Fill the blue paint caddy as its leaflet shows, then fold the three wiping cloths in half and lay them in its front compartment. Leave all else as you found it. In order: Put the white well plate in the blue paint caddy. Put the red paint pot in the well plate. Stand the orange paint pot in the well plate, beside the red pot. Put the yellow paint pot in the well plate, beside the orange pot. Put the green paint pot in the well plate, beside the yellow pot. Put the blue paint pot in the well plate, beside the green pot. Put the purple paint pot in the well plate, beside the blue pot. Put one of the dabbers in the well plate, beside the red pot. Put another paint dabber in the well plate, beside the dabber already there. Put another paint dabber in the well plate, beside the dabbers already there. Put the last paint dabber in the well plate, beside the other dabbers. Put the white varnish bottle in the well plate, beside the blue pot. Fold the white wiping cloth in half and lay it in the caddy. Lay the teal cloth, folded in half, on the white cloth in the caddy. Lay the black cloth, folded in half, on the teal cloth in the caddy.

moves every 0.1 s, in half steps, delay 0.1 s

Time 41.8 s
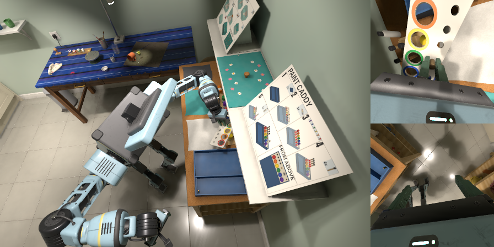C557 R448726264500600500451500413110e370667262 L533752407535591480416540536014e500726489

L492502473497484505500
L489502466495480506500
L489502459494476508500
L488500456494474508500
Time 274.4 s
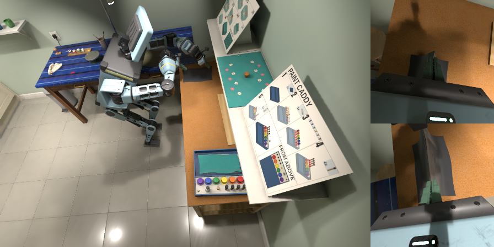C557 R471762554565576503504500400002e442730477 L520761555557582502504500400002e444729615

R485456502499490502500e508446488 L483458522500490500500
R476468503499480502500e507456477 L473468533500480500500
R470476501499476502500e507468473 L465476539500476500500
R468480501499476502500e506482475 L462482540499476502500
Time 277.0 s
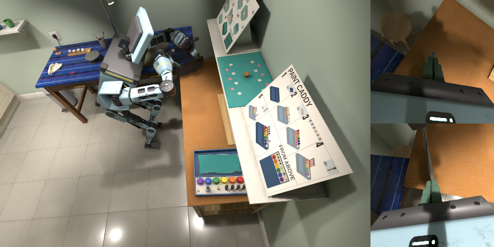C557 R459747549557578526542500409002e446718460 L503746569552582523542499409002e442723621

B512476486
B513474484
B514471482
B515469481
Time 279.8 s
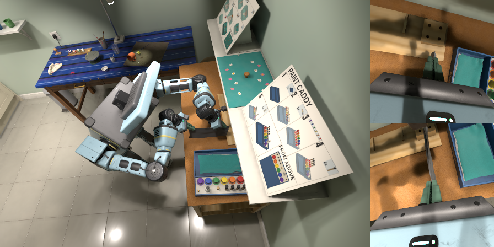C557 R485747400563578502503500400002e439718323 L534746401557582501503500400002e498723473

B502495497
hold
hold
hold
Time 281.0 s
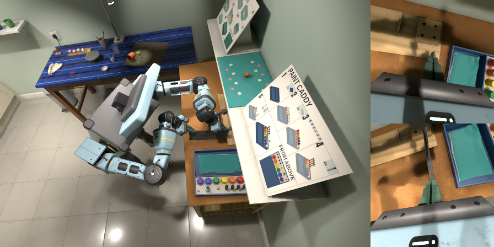C557 R485747395563578501502500400002e438718320 L534746396557582500501499400002e499723469

hold
hold
hold
hold
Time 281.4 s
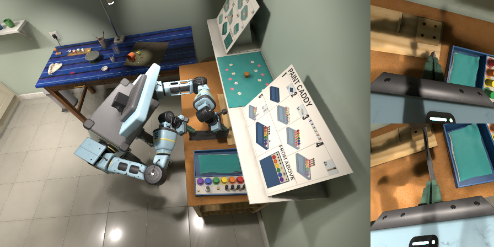C557 R485747395563578501502500400002e438718320 L534746396557582500501499400002e499723469

hold
hold
hold
R504500498 L504500498
R507500495 L507498495
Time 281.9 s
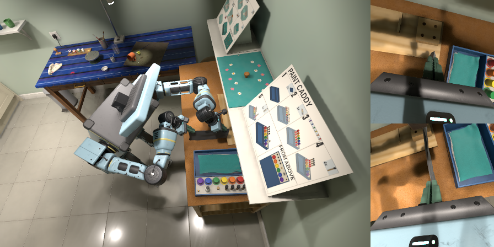C557 R485747395563578501502500400002e438718320 L534746396557582500501499400002e499723469

R513498492 L513498490
R517498490 L519498488
R522498485 L522498483
R526496483500502498500 L526496481
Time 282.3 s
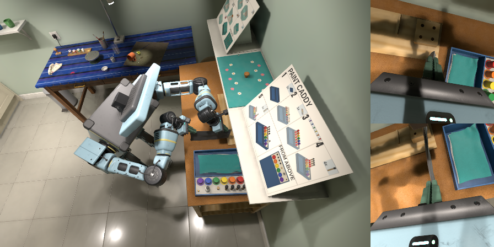C557 R487747394563578501502500400002e438718319 L536745394557582500502499400002e499723467

R532496480 L531496478500502498500
R533496478 L535496475
R531498472 L532498470
R526500466500500498500 L526500464
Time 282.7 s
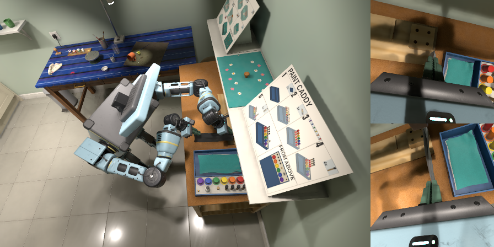C557 R494746390564577500501500400002e437718317 L543745389557582500501500400002e499722462

R517504461 L517504460
R509508459e485502466 L509506457
R503510457e483502462 L502508455
R501510458 L501510458
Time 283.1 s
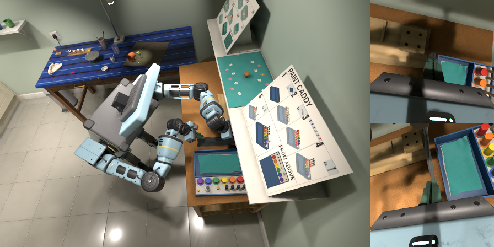C557 R498747382564577500501500400002e435719311 L547745381557582500501500400002e499722453

R499514458 L501514458e497494460
R499516458 L501518460
R501522460 L501522460
R501526462 L499526464
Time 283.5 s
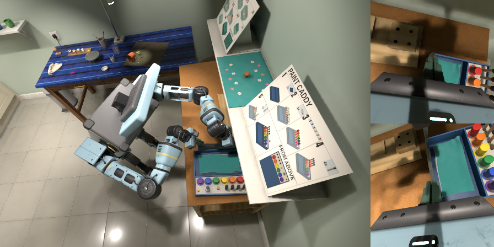C557 R498750373564577501501500400002e431721304 L547748372557582500501500400002e499721445

R499528464 L499526464
R499526464 L499526464
R501526464 L499528464
R501526464 L501528464
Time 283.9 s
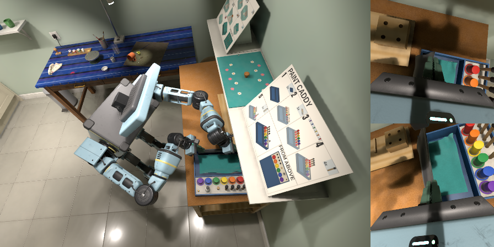C557 R498755366564577501501500400002e426725298 L547753365557582500501500400002e497724437

R499526464 L501526464
R500528466e479508475 L499526464
R501528464 L500528466
R501526464 L500528466
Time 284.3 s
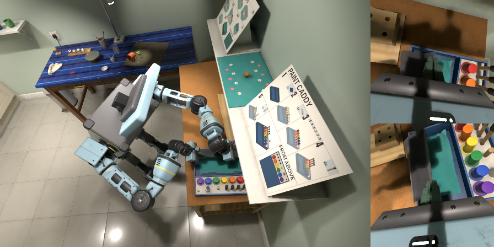C557 R498762357564577501501500400002e422728292 L547760356557582500501500400002e494726429

R500528466 L500528466
R500528466 L500528466
R500528470 L500526470
R501524474 L500522472
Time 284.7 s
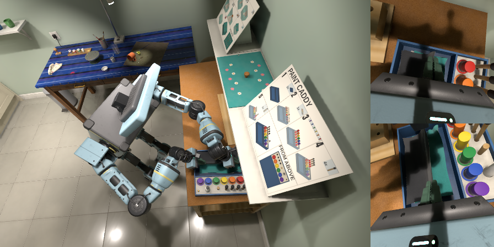C557 R498768350564577501501500400002e417731288 L547766349557582500501500400002e491728421

R501520478 L499520478
R500516482 L500516484
R500512486 L500512488
R501508490 L501508490
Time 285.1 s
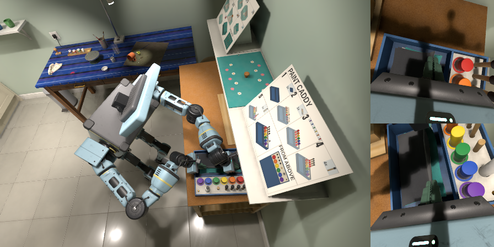C557 R498772345564577501501500400002e414733285 L547770344557582500501500400002e488729416

hold
hold
hold
R500500498500500500514 L499500496500500500514
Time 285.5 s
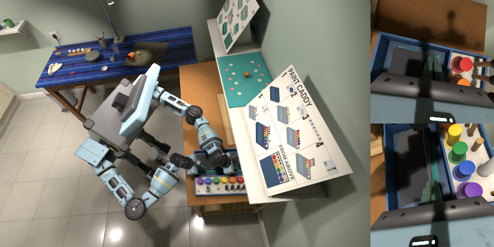C557 R498773343564577501501500400002e413733285 L547771342557582500501500400002e487729414

R499500494 L499502492
R499500492 L501500492
R499500492 L501500492
hold
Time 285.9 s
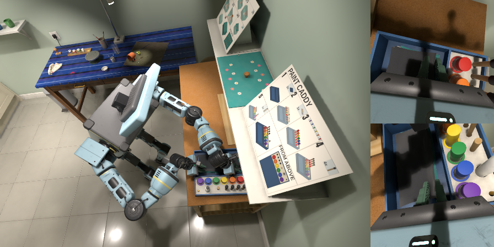C557 R498773342564577501501500400016e412733284 L547771341557582500501500400016e486729412

R500498498 L500498498
R501490496 L499490496
R501480494500502500503 L499482494500500500503
R499468494e501476496 L499470494
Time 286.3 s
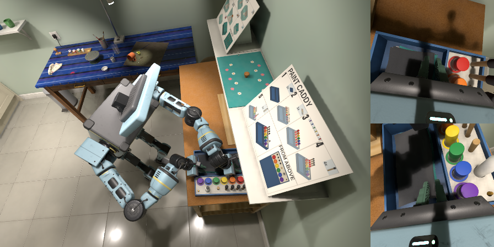C557 R498772341564577501501500400016e412733284 L547771340557582500501500400016e485728411

R498458496500500500511 L500460500500500498509
R494452497 L496452513500502498500
R486450498500498500510 L490454530500502498509e530484547
R475454493500498498500 L480464551499504496500e542494575
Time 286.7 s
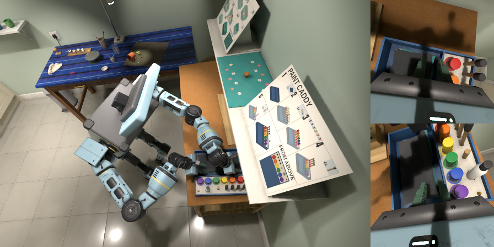C557 R498764340564577500500500400028e412728282 L547763341558582500500500400028e486725412

R466462486500496498510 L472478568501506496510e544504591
R461466481500496498500 L468486579501508496500
R459466481500496498509 L466484581501508494510
R459466479500496498500 L466484583499508494500
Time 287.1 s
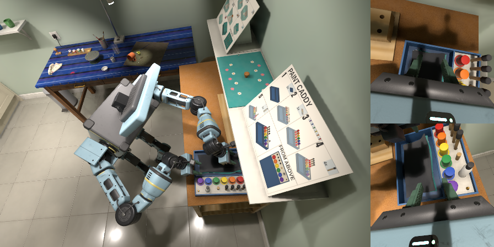C557 R491755338565576502503500400048e407724278 L541757354561579497495500400047e495725431

R459468477500496498510 L466486583501508496510
R460472471500496498500e454480474 L466486583501510496500
R459476461500496498510e444482471 L464486581500514498509
R459480451e438488472 L464488581500516498500
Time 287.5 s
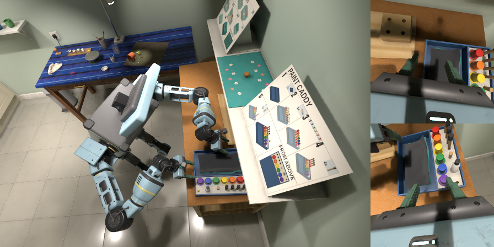C557 R483749334566575504505500400067e398721272 L535753369564577493490500401067e499727451

R459484445500498500509e432490472 L464492581500516500510
R460486443 L466492581500516500500
R460484443500498502510 L464490583500518500509
R460486443 L464490583500518500500e473488604
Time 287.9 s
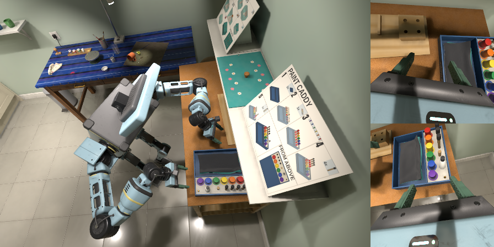C557 R473744321567574505507500400086e383718265 L526750389564575484477499403086e498727472

R460484443500498500507 L464490581500518500508e465484605
R463486446 L467490575500516498500e460484596
R468488452500498500504 L470490566500514498504
R475492461 L477492553500512500500
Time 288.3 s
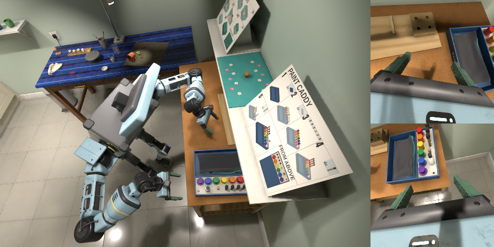C557 R465741309567574506509500400103e367717262 L519748406562574476464500407103e490724494

R480492468498500502503 L482494545500510502503
R483494476 L486496534500508500500
R488494481500500500500 L489498526
R493498489 L494500513500502500500
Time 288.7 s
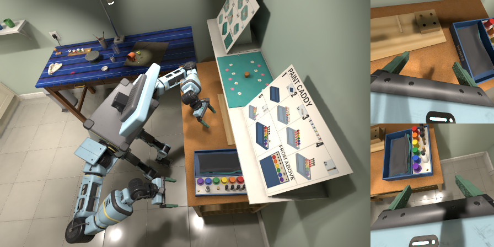C557 R460739303566574506509500400110e359716262 L515747415561574471457500410110e482721508

L499500504
hold
hold
L501500496500500500497
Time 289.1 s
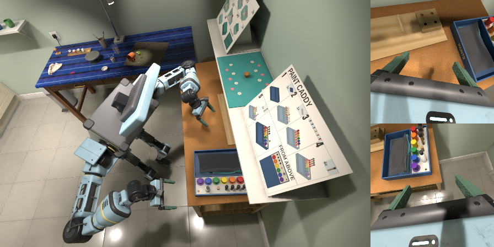C557 R459739301567574506509500400110e357716262 L513747418560574470456500410110e481721510

L504502487500500500492
L507504479
L511508472502500502492
L512508466502498502500
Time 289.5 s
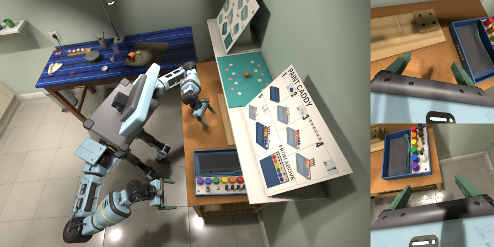C557 R459739301567574506509500400110e357716262 L515747414560574470456500410095e483722507

L515508460500498502489
L516512452
L519514445500498502487
L522514439502498502500
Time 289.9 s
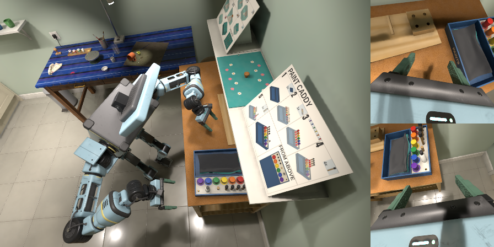C557 R459739301567574506509500400110e357716262 L518749405559575471457500410076e489724498

L524516432502498502487e530508432
L523516430500498502500e525506430
L523516428500498502486e523506426
L523516428500498502500
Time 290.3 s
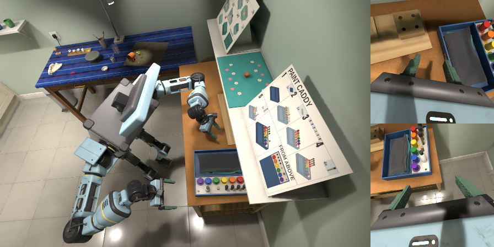C557 R459739301567574506509500400110e357716262 L523753391558577473459500409050e495727483

L525514428500498502487
L525516430500498502500
L525518430502498502486
L525516430
